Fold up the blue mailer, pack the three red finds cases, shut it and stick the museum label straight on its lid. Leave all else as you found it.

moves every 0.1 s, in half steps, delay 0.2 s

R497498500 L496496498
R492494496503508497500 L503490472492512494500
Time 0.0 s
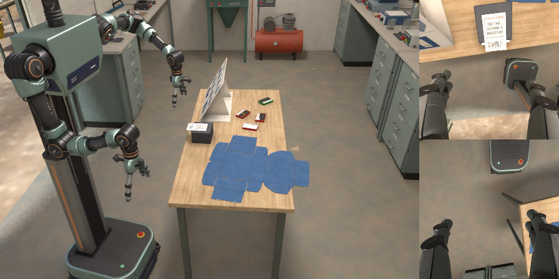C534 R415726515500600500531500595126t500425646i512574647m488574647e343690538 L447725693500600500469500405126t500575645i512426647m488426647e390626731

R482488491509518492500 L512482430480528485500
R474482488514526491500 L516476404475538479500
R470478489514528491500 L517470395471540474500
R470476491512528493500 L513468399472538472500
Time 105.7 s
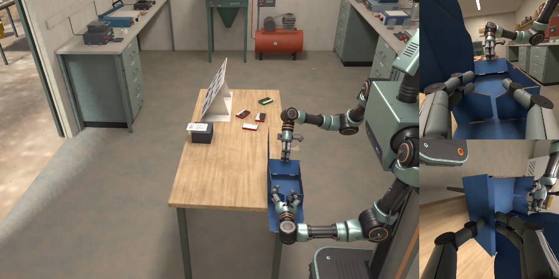C534 R580766596482564425491423436017t500483644i512517645m488517646e668740637 L570764539515499599598516486048t500532645i512466647m488467646e638750473

R504508505467494501500t500506498
R503512500479496499500t500507498m500493498
R503516497489498499500i500492497m500492497
R502520496i500490496m500490496
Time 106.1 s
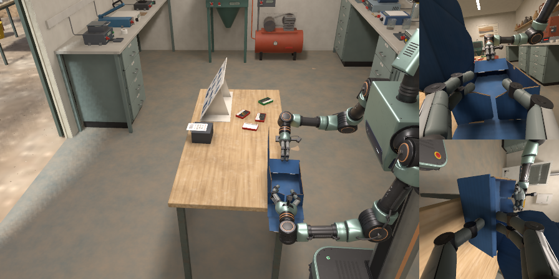C534 R580767598486542410494409458018t500485643i512520645m488520646e666740637 L570764539515499599598517486048t500532645i512466647m488467646e638750473

R503524495i500488496m500488496
R503526495t500496502i500496499m500494498
R502528493t500496503m500494499
R502526493t500498502i500492499m500490498
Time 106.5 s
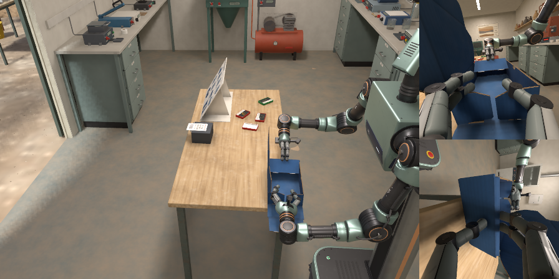C534 R580768598486540409495408461019t500489641i512525646m488524647e666740636 L570764539515499599598517486048t500531645i512466647m488467646e638750473

Rt500505499i500487498m500485497
Rt500510496i500482496m500480495
hold
hold
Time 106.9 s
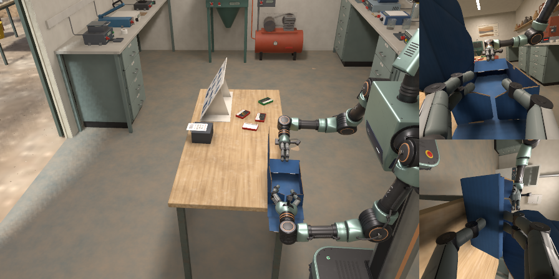C534 R580770598486539409495408462025t500487643i512529647m488529647e665741635 L570764539515499599598516486048t500531645i512466647m488467646e638750473

hold
Rt500507497
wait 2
L501516494
R500516490 L499516493 B500499500
R499516486 L498516488 B499497500
R496516483 L496516485 B498495500
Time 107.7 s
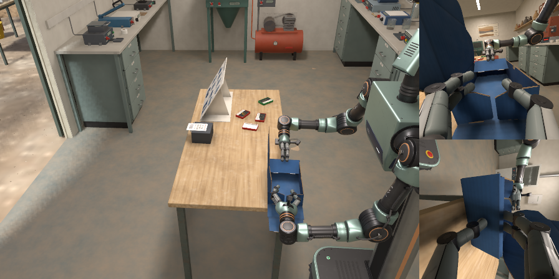C534 R580770598486539409495408461024t500488643i512529647m488529647e665741635 L570764538515499599598516486048t500531645i512466647m488467646e638750473

R495516481 L494516484 B498494499
R494516477 L493516479 B498492499
R494516474 L492516475 B497491499
R491516471 L492516475 B497490499
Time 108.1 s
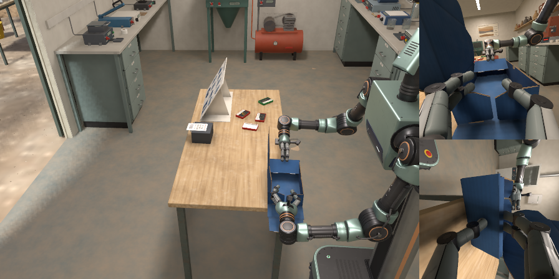C534 R580770598486539409495408461024t500488642i512529647m488529647e666742636 L570764538515499599598517485048t500531645i512466647m488467646e638750474

R490516469 L491516474 B497489499
R489516468503498497500 L490516469 B496488499
R486516465 L488516466499498498500 B495487499
R487516462 L488516466 B495486499
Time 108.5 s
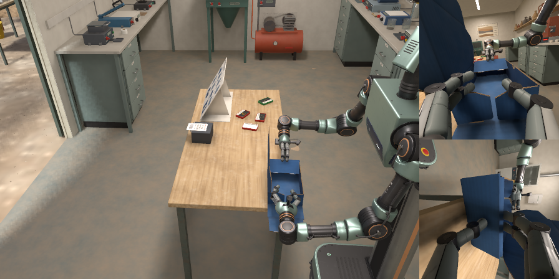C534 R580770598486539409495408461024t500488642i512529647m488529647e666744637 L570764538515499599598516485048t500531645i512466647m488467646e638749475

R488516460 L488516463 B496485498
R487516459 L487516462 B496484498
R485516460 L488516463 B495485499
R485516460 L485516463 B495485499
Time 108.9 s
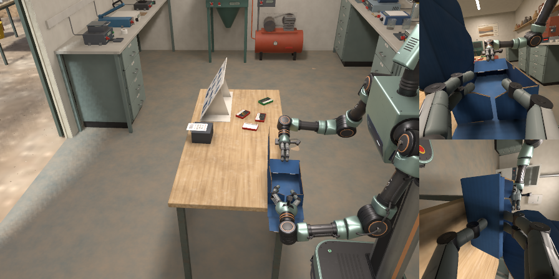C534 R580770598486539409495408461024t500488642i512529647m488529647e666746637 L570764539515499599598517485047t500531645i512466647m488467646e638747477

R487516459 L485516460499498498500 B495484498
R486516457503498497500 L487516462 B495484498
R487516462 L488516463 B495485499
R487516462 L488516463 B496486499
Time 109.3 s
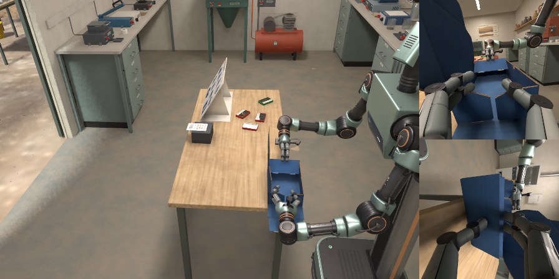C534 R580770598486539409495408461024t500488642i512529647m488529647e666747637 L570764538515499599598517486047t500531645i512466647m488467646e638745480

R487516462 L488516463 B496486498
R488516463 L488516466499498498500 B496487498
R488516466 L490516469 B496488499
R489516468 L491516471 B496489499
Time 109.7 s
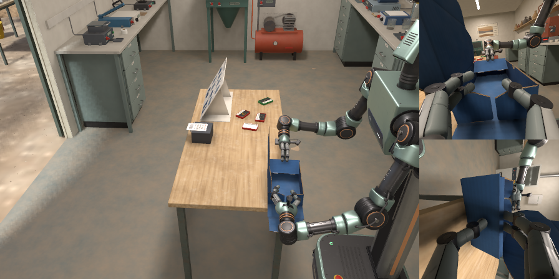C534 R580770598486539409495408461024t500488642i512529647m488529647e666748638 L570764538515499599598517486047t500531645i512466647m488467646e637743483

R491516471 L491516474 B497490499
R493516472 L492516475 B497491499
R492516475503498497500 L493516479 B498492499
R495516478 L495516481 B498494499
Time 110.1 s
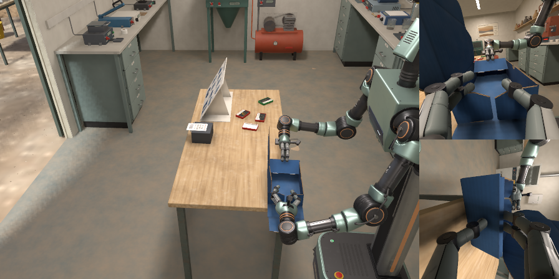C534 R580770598486539409495408461024t500488642i512529647m488529647e666748638 L570764538515500599598517485047t500531645i512466647m488467646e636742485

R496516483 L496516483 B499495500
R499516486 B499497500
L499516493
hold
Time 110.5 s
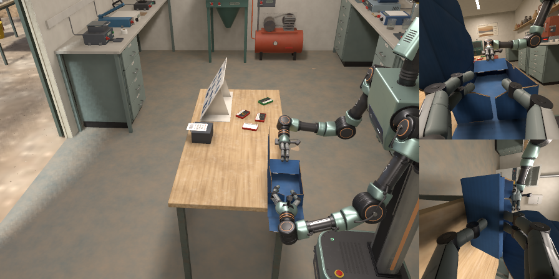C534 R580770598486539409495408461024t500488642i512529647m488529647e666748638 L570764538515500599598517485047t500531645i512466647m488467646e636741486

hold
hold
R497500497500500500500 L497502497500500500500
R497502497 L497500497t500499500i500507500m500505500
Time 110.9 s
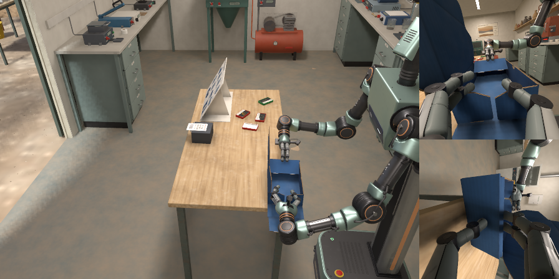C534 R580770598486539409495408461024t500488642i512529647m488528647e666748638 L570764538515500599598517485048t500531645i512466647m488467646e636741486

R501512492503500497500 L499500496t500494499i500510499m500508499
R504518489 L502494496499498498500t500489498i500512498m500511499
R505518491503500497500t500506498i500485497m500483496 L503484500497498497500t500489497i500510498m500510498
Rm500483496 L505478509495500497500t500491498i500508499m500509499
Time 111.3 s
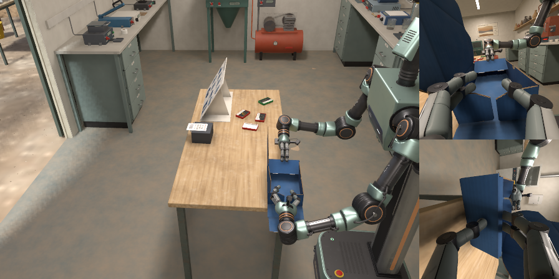C534 R580770597486540409495408461023t500488642i512528647m488528647e666748638 L569763538514501599598516486033t500525644i512476645m488474646e637741486

Rt500504499m500483496 L510480531484498493500t500493499i500507499m500507499
Ri500485496 L512490537481498492500t500504503i500498502m500498502
L509496521t500501503i500501502m500501502
Rm500483496 Lt500504502i500497501m500497501
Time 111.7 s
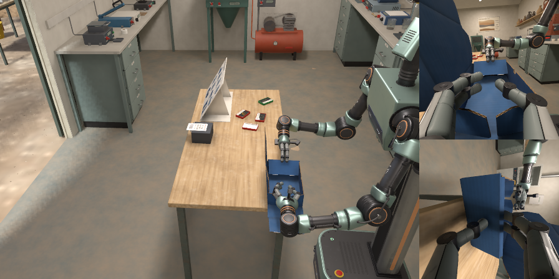C534 R580770597487540409495408460023t500489642i512529647m488529648e666749637 L571760543514509599598510485021t500519643i512482645m488480645e642743485

L500500500500500500500t500496499i500503499m500503499
Rt500502500 Lt500499500i500501500m500501500
Lt500495499i500503500m500504500
R500498500500500500500 Lt500493498i500506499m500506499
Lt500490497i500508498m500508498
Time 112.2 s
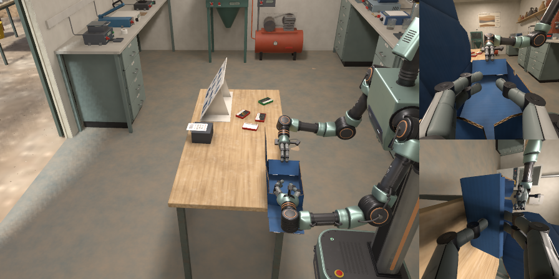C534 R580770597486540409495408460023t500489641i512529647m488529648e666749637 L571760544514510598598510485021t500519645i512482646m488480646e642743485

Lt500492497i500507498m500507498
Lt500494499m500506499
R503506497t500506498i500489497m500487496 Lt500497499m500504499
R505510496t500503499i500491498m500489497 L503498503t500509503i500493502m500494502
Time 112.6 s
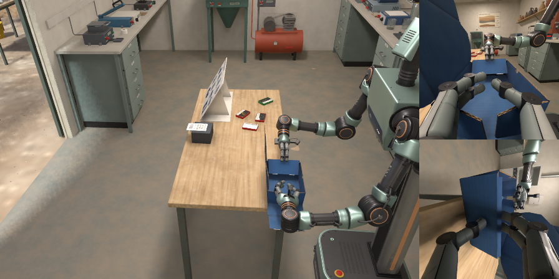C534 R580769597486540409496408460022t500486643i512526647m488525648e666748638 L571760544514510599598510485004t500510642i512489644m488488644e642743485

R509518495500500497500t500502499i500492498m500490497 L506496508496500498500
R512524493502502496500t500501500 L513496528486498496500t500509503
Ri500490498 L522498565472498492500
Rt500501500i500486497m500484496 L528500594465498490500
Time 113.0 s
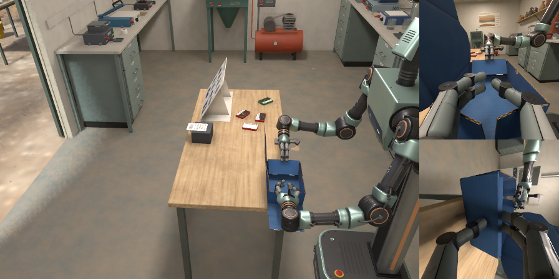C534 R580770597486540409495408460023t500489641i512529647m488529648e667749637 L572760546514515598599508485017t500517645i512484646m488483646e644744486

R510518500t500505499i500482496m500480495 L524506605469498494500
Ri500481496 L520514600476498499500
L517514584481500502500
L513514567486500501500
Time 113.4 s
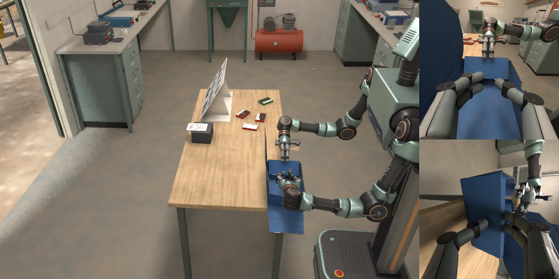C534 R580770597486540409495408460023t500490641i512530647m488530648e667749637 L577761565514533593599500486019t500519645i512483646m488482646e648749503

L510516546491500502500
Rt500503499i500483496m500481495 L507520531496500501500
Rt500502499 L504524520
R509514498m500482495 L503524516
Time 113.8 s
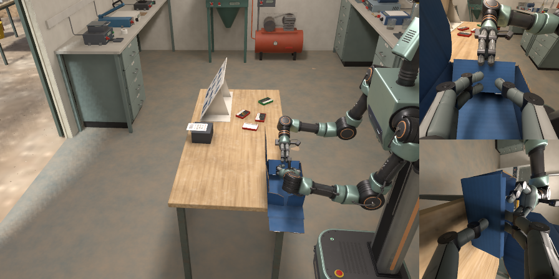C534 R580770597486540409495408461023t500490642i512530647m488530648e667749637 L580766579513542590599500486019t500519645i512483646m488482646e650749515

R509510498t500502500 L503520510
R508504501 L502516506
R508498501 L502514506
R507496499499498498500i500487497m500485497 L504512507
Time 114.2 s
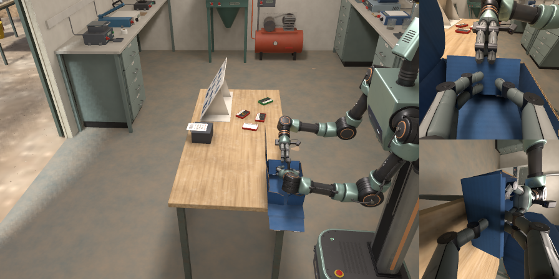C534 R580770597486540410494408460021t500489642i512527647m488527647e667749637 L580771582513542590599500486019t500519645i512483646m488482646e651749517

R506492498490498500500t500503498i500492498m500490498 L504512507
R504492499487500500500t500502499i500495499m500493499 L502512509
R502492499491500502500t500501500i500496499m500495499 L503512510
R502494499t500500501m500494498 L505510512m500499501
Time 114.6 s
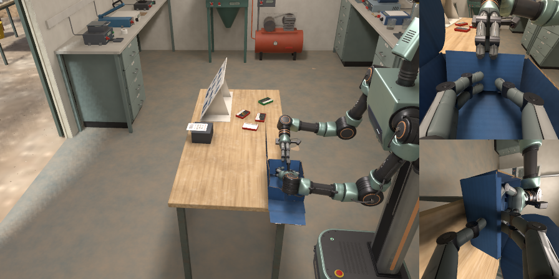C534 R581769597487536408494407464022t500485643i512524647m488523647e668749638 L580774584513542590599500486019t500519645i512483646m488483646e651749519

L505508512m500498501
Rt500501500i500497499m500496498 L503506510
Rt500501500 L503504510i500499501m500499500
Rt500499500i500499500m500498499 L503502510m500501500
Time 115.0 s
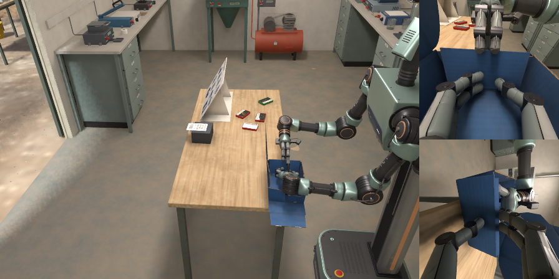C534 R581768597487535407495406465023t500482645i512523647m488522647e668749639 L581776586513542590599500486019t500519645i512483646m488482647e652749520

L503500513
L503498510m500501500
Rt500501500i500498499m500496499 L502498506i500498501
Rt500504500i500496499m500495499
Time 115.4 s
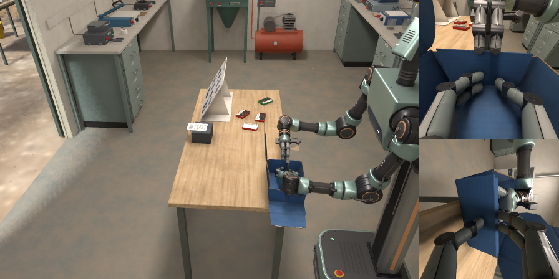C534 R581768598486535407495406465024t500482644i512523647m488523647e668749639 L581776588513542590599500486019t500519645i512483646m488482647e652749522

Rt500504499m500494498
Ri500496499
hold
Rm500495499
Li500498501
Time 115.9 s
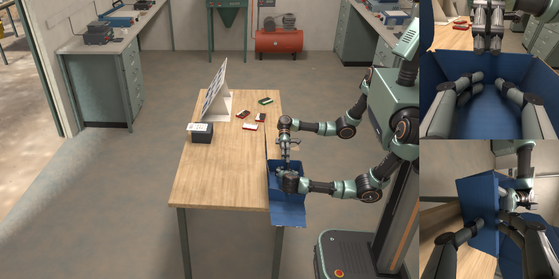C534 R581768598486535407495406465023t500482644i512523647m488523647e667749639 L581776588513542590599500486019t500519645i512483646m488482647e652749522

hold
hold
R502494493509500498500t500506499i500494499m500492498
R502488490520500496500t500514495i500488496m500486496 Li500497501
R502486490525500495500t500523489i500481493m500480492
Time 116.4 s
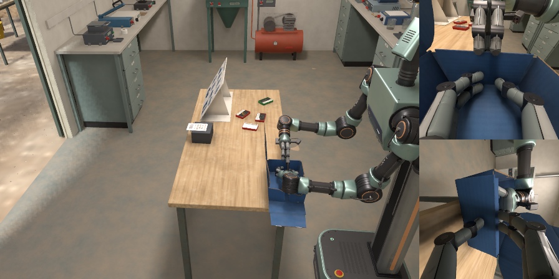C534 R581768598487536408495407464023t500482644i512523647m488523647e667749639 L581776588513542590599500486019t500519645i512483646m488482647e652749522

R501484492523500497500t500525488i500482493m500480492
R501484492523500497500t500520491i500486495m500484494
R501484492523500497500t500513495i500491497m500489496
R501490492514500499500t500507497i500495498m500493497
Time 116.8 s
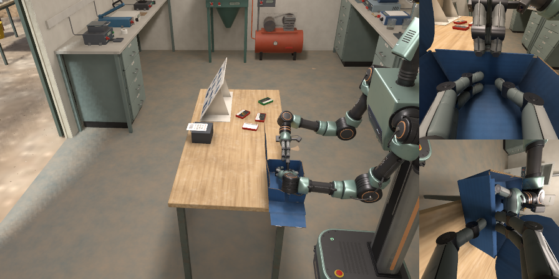C534 R581766597488553416492415448010t500489642i512516645m488516645e665749634 L581776588513542590599500486019t500519645i512483646m488482647e652749522

R501500494t500503499i500499499m500497499 L501500502
R502506496t500499501i500502500m500501500 Li500497501
R502508496t500498502i500503501m500501501
R502510496 L501500502i500497501
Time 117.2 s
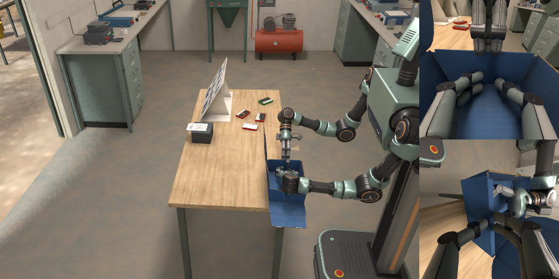C534 R581765597489561422491421440008t500489642i512515645m488515645e664749632 L581776588513542590599500486019t500519645i512482646m488482647e652749522

R502512496
R502512499m500498499
R502514499 Li500498501
R502516499t500499500i500496499m500495498 L500500500
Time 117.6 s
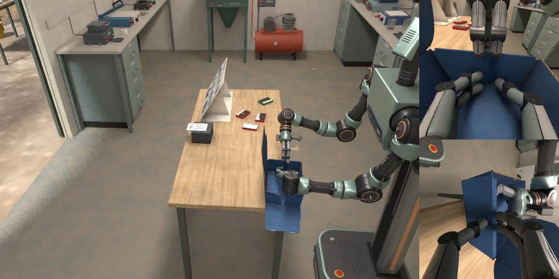C534 R581767597488560421491420440014t500489643i512520646m488519647e665749632 L581776588513542590599500486020t500519645i512481647m488482647e652749522

R503516497
Rt500501500i500492498m500492498 Li500499501
hold
Rt500502500i500490497m500490497
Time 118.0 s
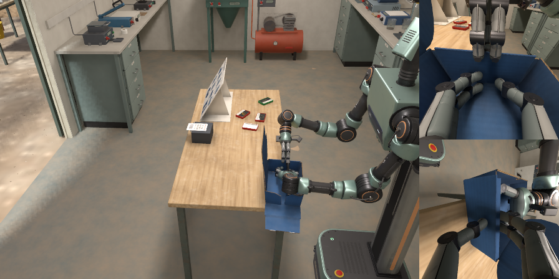C534 R581769597488560421491420440016t500489642i512523647m488521647e665749632 L581777588513542590599500486020t500519645i512481647m488482647e652749522

L503500500
Rt500503499i500488496m500489496 Li500499500
Li500500501
Ri500491497m500491497 Li500501500
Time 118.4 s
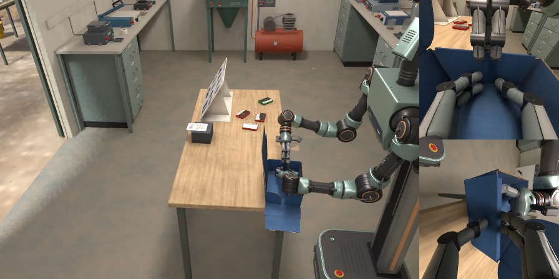C534 R581769597488560421491420440015t500489642i512522647m488521647e665749632 L581777588513542590599500486020t500519645i512481647m488482647e652749522

R502498496494500499500t500501500i500497500m500497500
R502492496487500500500t500499500i500501500m500501500
R502492496480500504500i500502500m500502500 L501498502i500501499
R502492499475500505500
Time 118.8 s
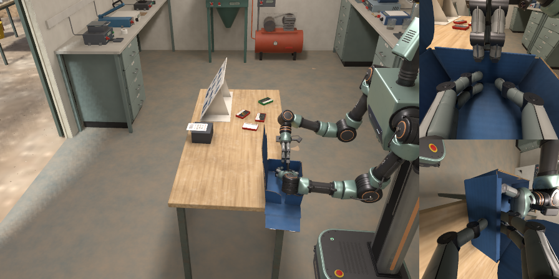C534 R581768597488558419491418443017t500487643i512522647m488521647e665749633 L581777588513542590599500486020t500519645i512482647m488482647e652749522

R503494503473500504500
R503498503470500504500 L503498503
R503500503470500504500m500499500 L503498503
R501498502471500506500t500496502 L503498503i500499501
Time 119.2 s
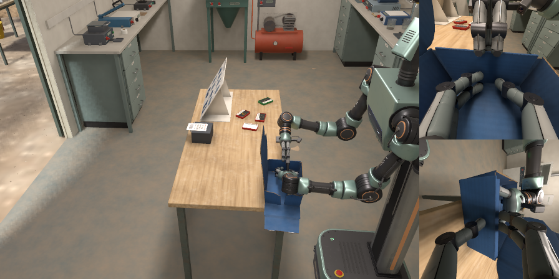C534 R581767597487541410493409460022t500485643i512524647m488523647e667749638 L581777588513542590599500486019t500519645i512483646m488482647e652749522

R500498500483500504500t500499501i500497499m500496499
Rt500501500i500495499m500494498
Rt500495502i500496500m500498500
Rt500494502 Li500499501
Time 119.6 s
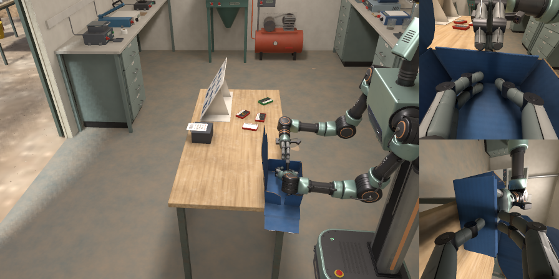C534 R581767598486528405495404473021t500484644i512522646m488520646e668749640 L581777588513542590599500486019t500519645i512482646m488482647e652749522

Rt500493502
Rt500494502
Rt500494502
R502506496
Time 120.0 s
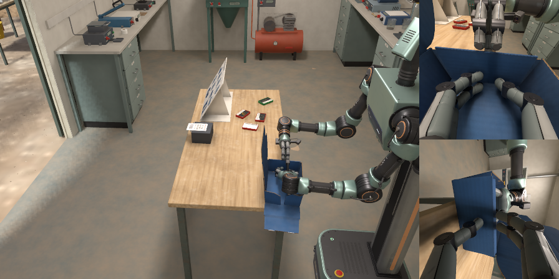C534 R581767598486528405495404473023t500480645i512520646m488520647e668749640 L581777588513543590599500486020t500519645i512482646m488482647e652749522

R502512496 L503498503
R502514496498500501500
R502516496
R502518496m500497499 L503500503i500500501
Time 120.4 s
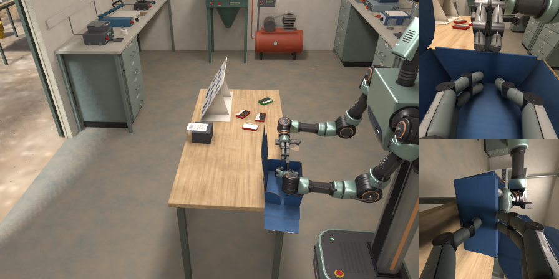C534 R581768598486527405496404474029t500477646i512522647m488523647e668748640 L581777588513543590599500486020t500519645i512482646m488482647e652749522

R502520496t500499500m500495499
R502522496t500501500i500494500m500492499
R502524496t500503499i500491499m500490498 L500500503
R503526495i500488499m500487498
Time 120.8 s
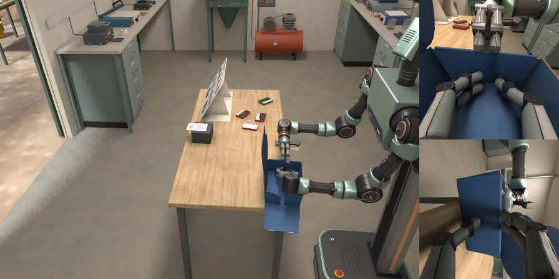C534 R581770599486525404497403475036t500475646i512528648m488528648e667748640 L581777588513542590599500486020t500519645i512481647m488482647e652749522

R503526495i500485497m500484497
R503524495i500482497m500481497
Rt500501500i500479496m500478495 L503500503
Ri500477495m500476494
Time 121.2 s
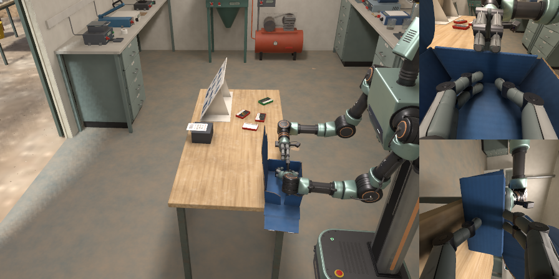C534 R581771599486524404498403476037t500478646i512531648m488532648e667748640 L581777588513542590599500486020t500519645i512482647m488482647e652749522

Ri500475494m500473493
Ri500473493m500472493 Li500501500
R503524495i500472493m500470492
Ri500471492m500469491 Li500502500
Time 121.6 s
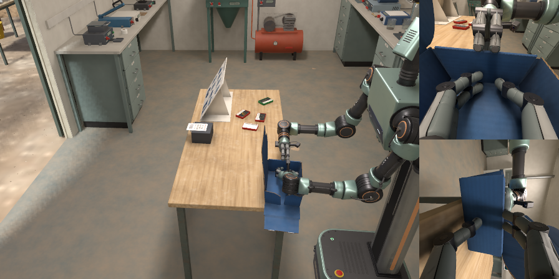C534 R581770599486524404498403477034t500479646i512530648m488530648e667748640 L581777588512542590599500486020t500519645i512481647m488482647e652749522

Ri500470491m500468490
R505530496i500469491m500468490
R503536497511500494500i500468490m500467489 L498502504
R503538497i500467489m500466488 Li500503500
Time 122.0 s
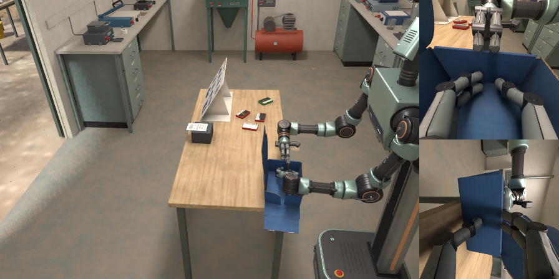C534 R581770599486523404498403477032t500478646i512528648m488528648e667748640 L581777588512542590599500486020t500519645i512481647m488482647e652749522

R503542497i500465488m500465487 L499502506
R504546499512502493500i500464487m500463486 Li500503499
R504548499i500463486m500462485
Ri500461486m500461485 L499502506i500504499
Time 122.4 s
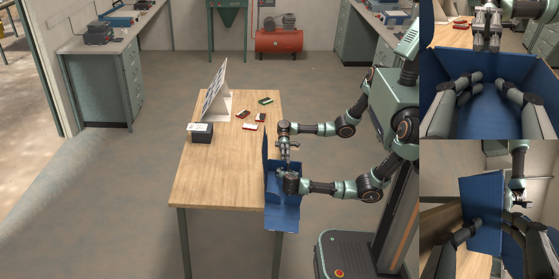C534 R581770599485524404499403476032t500479646i512528648m488528648e666748640 L581777588512542590599500486020t500519645i512481647m488482647e652749522

Ri500460485m500460484
Ri500459484m500458483
Ri500458483m500457482 Li500505499
Ri500457482m500457481
hold
R504548499514500491500i500457481m500457480 Li500505499
R504548499518500490500 Li500505499
R506546501524502491500m500457480
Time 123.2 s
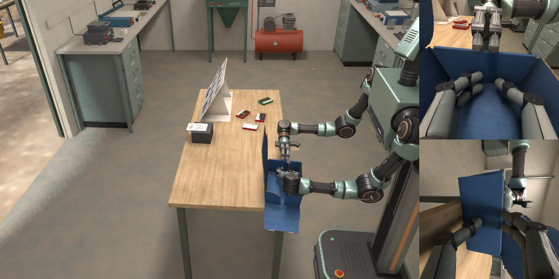C534 R581770599486525404499403475032t500479646i512527648m488527648e666748640 L582777588512542590599500486020t500519645i512481646m488482647e652749522

R506544501528502490500i500457481m500457480
R506544501527500488500i500457481m500457480 Li500505500
R504546502527500488500i500458481m500458480 L497504505
R505546503528502490500i500459481 Li500504500
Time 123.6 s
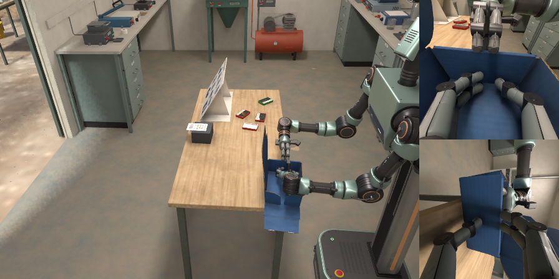C534 R581769598486535407498406465029t500479646i512525647m488524646e666748640 L582777588512542590599500486019t500519645i512483646m488482647e652749522

R505546503528502490500
R505548503527502488500
R504548505527502488500m500462482 Li500502500
R505548506525502490500i500463483
